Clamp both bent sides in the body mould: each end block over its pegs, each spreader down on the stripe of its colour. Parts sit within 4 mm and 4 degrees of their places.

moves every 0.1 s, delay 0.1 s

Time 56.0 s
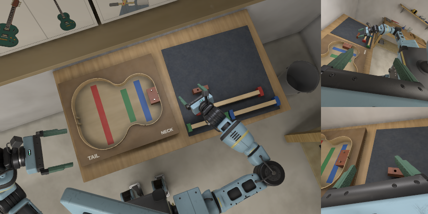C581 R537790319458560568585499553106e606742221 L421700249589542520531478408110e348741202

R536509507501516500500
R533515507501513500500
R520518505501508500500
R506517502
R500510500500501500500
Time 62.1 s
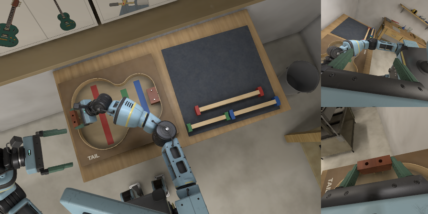C581 R389792283423558473467500594083e502763264 L421701249589542520531478408110e348741202

R500509501
R500503500
hold
hold
R501503500
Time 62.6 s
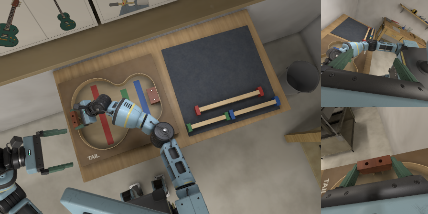C581 R389795283423558473467500594083e500765262 L421700249589542520531478408110e348741202

R501506500
R501507501
R500506500
R500507500
R500509500500500499500
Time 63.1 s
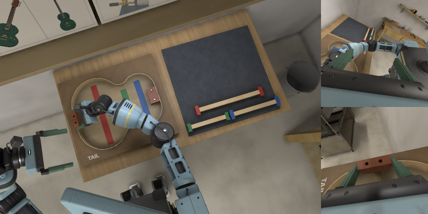C581 R389798283423558473467500594083e500766262 L421700249589542520531478408110e348741202

R501508500
R501507500
hold
hold
R501510501
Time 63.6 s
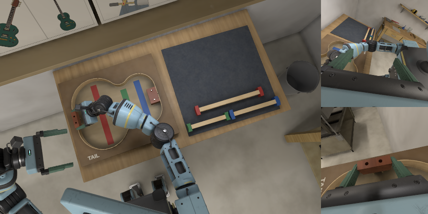C581 R389799283423557473467500594083e500767261 L421701249589542520531478408110e348741202

R501515500
R501520500
R500526500
R500530500501499496500
R500527500
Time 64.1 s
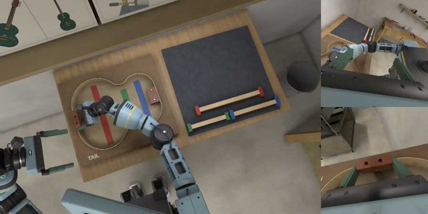C581 R389803283422557473467500594084e499769260 L421701249589542520531478408110e348742202

R500525500
R500522500
R500518500
R501515500
hold
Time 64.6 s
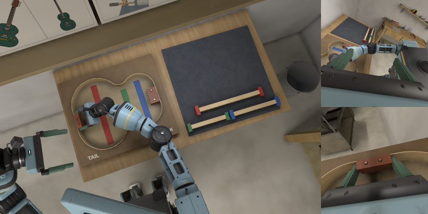C581 R389810283423558473466500594083e497771259 L421700249589542520531478408110e348741202

hold
hold
hold
R500510500500500497500
R500513500
R501513500500500497500
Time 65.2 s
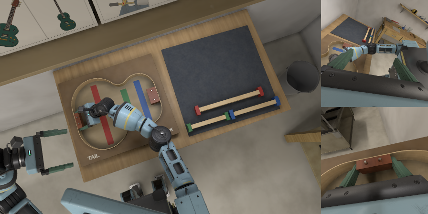C581 R389811283423558473466500594083e497771258 L421700249589542520531478408110e348741202

hold
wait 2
R500507500501500499500
R500503500500500500513
R500502500
hold
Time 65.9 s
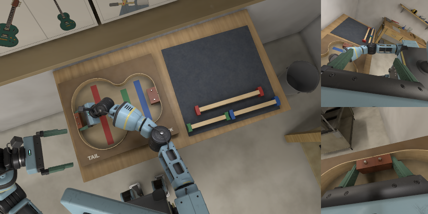C581 R389812283424559472466501594093e497772258 L421701249589542520531477408110e348742202

hold
hold
hold
hold
hold
R500487500
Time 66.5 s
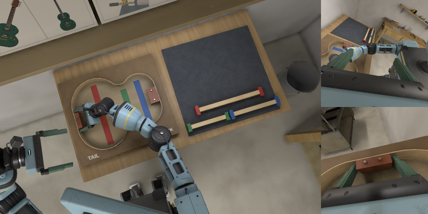C581 R389812283424559473466500594096e497772258 L421700249589542520531478408110e348741202

R501472500
R505459502
R511455504500502500460
R523463512500508500460
R536478518500513500460e548489516
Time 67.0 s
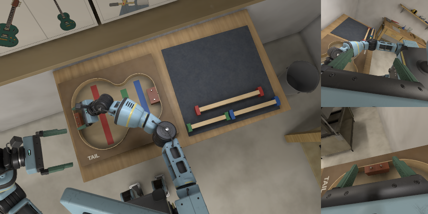C581 R392794284423559475469500595086e502765263 L421700249589542520531478408110e348741202

R542490521500516500465e553492513
R542496522500517500500
R541500521499518500500
R541499522499518501500
R542500522500518500500
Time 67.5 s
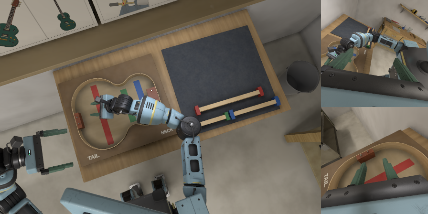C581 R414789296419559501501500600044e529760269 L421700249589542520531478408110e348741202

R542501522500518500500
R541500522500518500500
R542501522499518500500
R543500521499518500500
R544501520500518500500e530498491
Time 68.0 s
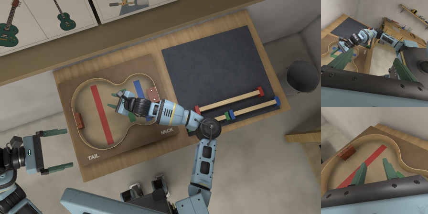C581 R438790309424559529535500594044e550758267 L421700249589542520531478408110e348741202

R544501519500519500500e529498490
R545500518499519499500
R545500516499518499500
R546500515500518500500
R547501513500518500500
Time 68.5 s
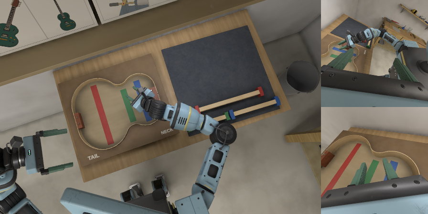C581 R462789319439560553565499576044e566758261 L421700249589542520531478408110e348741202

R547500511500518500500e522498487
R547501509500519500500e522496487
R548501508500519500500
R548501506499518499500
R549500505499518499500
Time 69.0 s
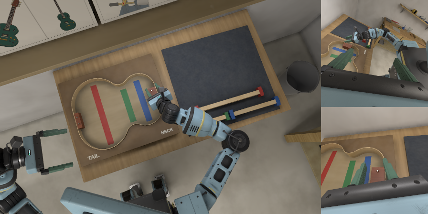C581 R489790324461559571587499549044e579757253 L421700249589542520531478408110e348742202

R549500503500518500500
R549501501500519500500
R548500499500519500500e517491485
R548501498499518500500
R549500497499518500500
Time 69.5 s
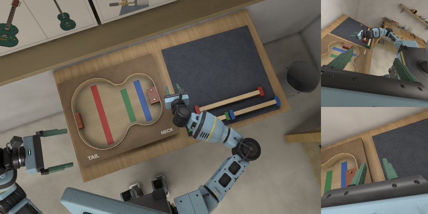C581 R516789325488560579599499516044e589755245 L421700249589542520531478408110e348741202

R549502495499519499500
R549500494500519499500
R549500493500518500500
R548500491500518500500
R548501490499519500500
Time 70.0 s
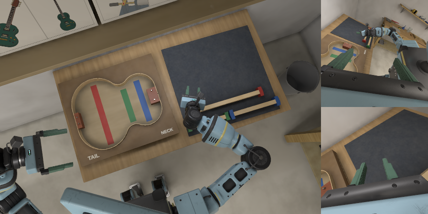C581 R543789322516560578598499481044e597751236 L421700249589542520531478408110e348741202

R548501489499519500500
R547500488500518500500
R547500487500518500500
R547500487499519500500
R547500487499519500500
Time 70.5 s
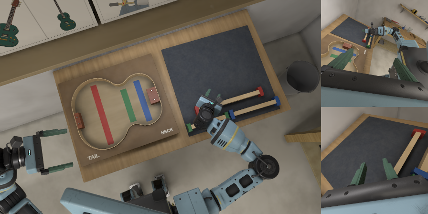C581 R569789315542561568585499448044e603746228 L421700249589542520531478408110e348741202

R547501486500518500500
R547501486500518500500
R547500486499519500500
R546500486499519500500
R546500486500518500500
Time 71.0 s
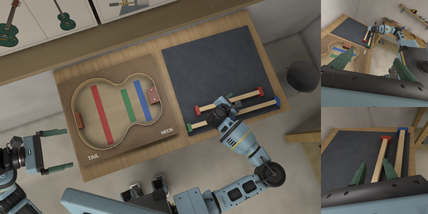C581 R595790308563561548562498422044e606742221 L421700249589542520531478408110e348741202

R546501486500518500500
R545503486500518500500
R543508486500517500500
R538514488499514500500
R523519492499508500500
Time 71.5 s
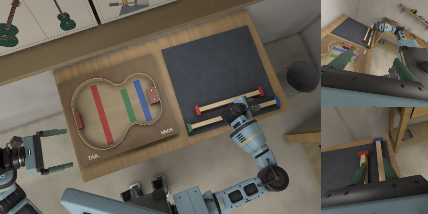C581 R620792300575561525533499406044e608739217 L421700249589542520531478408110e348741202

R508520497500503500500
R501512500
hold
hold
R503505501
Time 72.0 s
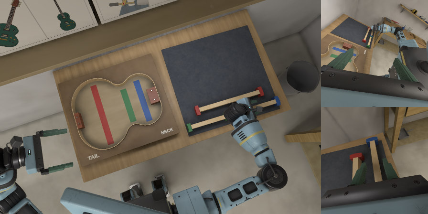C581 R624798299576561522528498404044e608740218 L421700249589542520531478408110e348741202

R506511502
R508518503
R508521503
R505521502
R502518501500500500489
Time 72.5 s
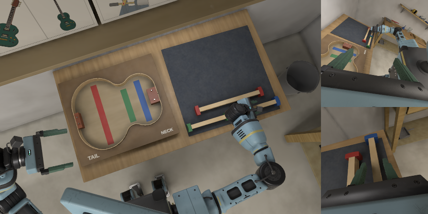C581 R627808300576561521528498404044e607743221 L421700249589542520531478408110e348741202

R500513500
R500508500
hold
hold
R500500500500500500467
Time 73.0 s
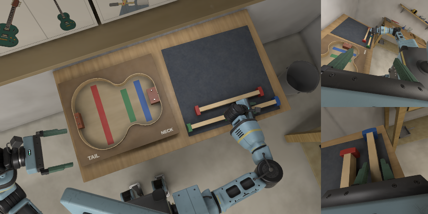C581 R627812300576561521528498404033e606745222 L421700249589542520531478408110e348741202

hold
hold
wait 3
R500488500
R499474500
R498459500
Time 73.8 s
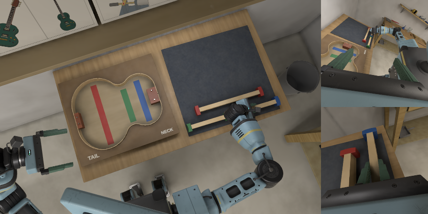C581 R627808301576561522529498404021e607743220 L421701249589542520531477408110e348741202

R493452500500499500500
R476458502500494500500
R460471504500489499500
R450485507500485499500
R445494508500483500500
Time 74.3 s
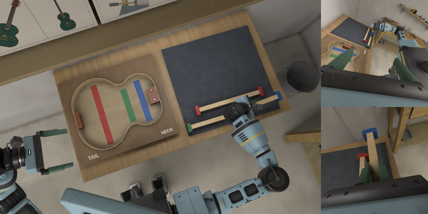C581 R617789301574561528537498407021e608739217 L421700249589542520531478408110e348741202

R444499507501482500500
R444500507501482500500
R443500507500482500500
R443500507500482500500
R443500507500482500500
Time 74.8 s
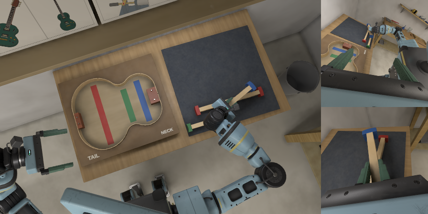C581 R587788305560561551566499424021e606742222 L421700249589542520531478408110e348741202

R443500507500482500500
R443499507501482499500
R443499506501482499500e485514522
R442500506500482500500e485512522
R442499506500482500500
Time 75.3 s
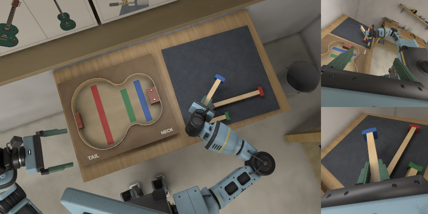C581 R555788309540560569587498451021e600751232 L421700249589542520531478408110e348741202

R442500505500482500500
R442500505500482500500
R442499505501482500500
R443499505501482500500e477511521
R443500505500482501500e476509520
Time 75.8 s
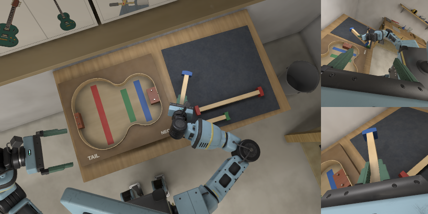C581 R523788312515560578599498483021e588759245 L421700249589542520531478408110e348741202

R442500504500482501500e474509519
R441500503501482500500e472509519
R442500503501482500500e472508518
R445501503500483500500e472507516
R450504503500486500500e473507513
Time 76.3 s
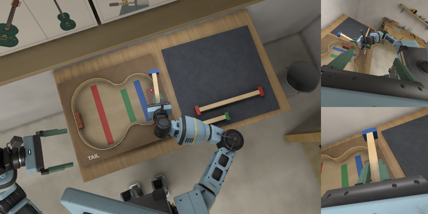C581 R491788314487560579599498517021e574764255 L421701249589542520531477408110e348742202

R462511502500491501500e477509509
R475518501500495501500
R488520501
R497514501
R501508500
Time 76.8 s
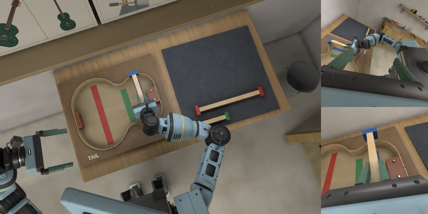C581 R473795315475560576595499532021e563769259 L421701249589542520531478408110e348741202

hold
R500500499
hold
R500500500
R500503500
R500506500
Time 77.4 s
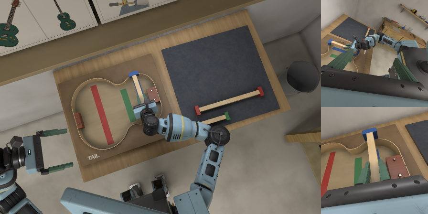C581 R473797315475560576595499532021e563770259 L421700249589542520531478408110e348741202

R500507499
R500506499
R500504499
R501504498
R501506499499499500500
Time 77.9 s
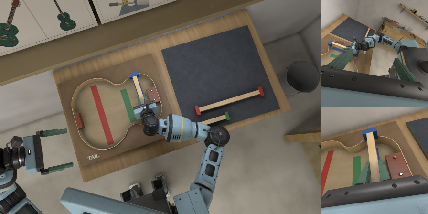C581 R473801314475560576595499532021e563772258 L421700249589542520531478408110e348741202

R500508500498499499500
R500505501499500499500
hold
hold
R500506500
R500511500
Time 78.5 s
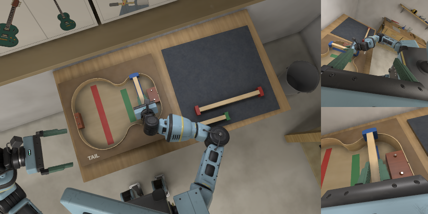C581 R473803314475561575594499533021e563772258 L421700249589542520531478408110e348741202

R500517500499500499500
R501519500498500499500
R501519500e499503499
R501521500498500499500
R500511500
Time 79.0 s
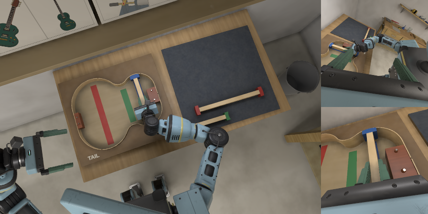C581 R473810314475562574595499533021e563775257 L421701249589542520531477408110e348742202

R500512500
R500510500
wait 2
R500505500
R500502500500500500510
R500502500500500500509e501497501
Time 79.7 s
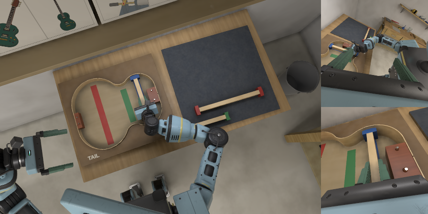C581 R473811314475562575594499533021e562775257 L421701249589542520531478408110e348742202

hold
R500498500
hold
hold
hold
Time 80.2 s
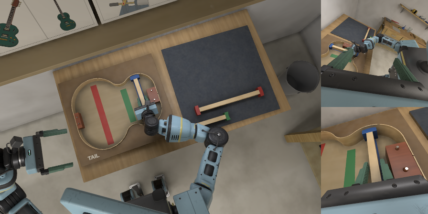C581 R473812314475562575594499533030e563775257 L421700249589542520531478408110e348741202

R500489500
R501476499
R503462499
R508456497500502500513
R520463494500507500500
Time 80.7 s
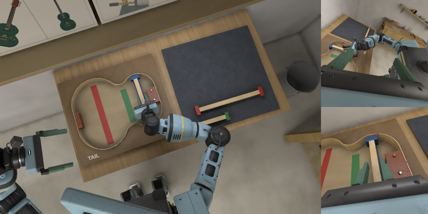C581 R474799314475562575595499533032e564771258 L421700249589542520531478408110e348741202

R531476490500512500500e514487498
R535487489500516500500e512492497
R534494489500518500500e507497496
R533499490500519500500e505500496
R532501490500518500500
